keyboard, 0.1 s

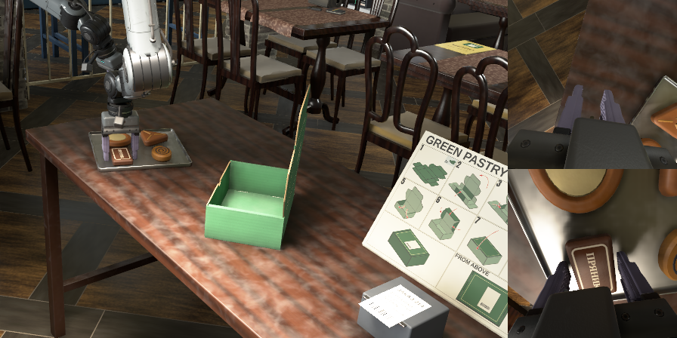R -308 746 1607, 0 100 0, 94 0 33, 68. L -362 646 1918, 32 89 31, 70 0 -71, 28. Base. Camera 1545, 4 43 90, 100 -9 0

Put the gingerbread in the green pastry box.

R> x4
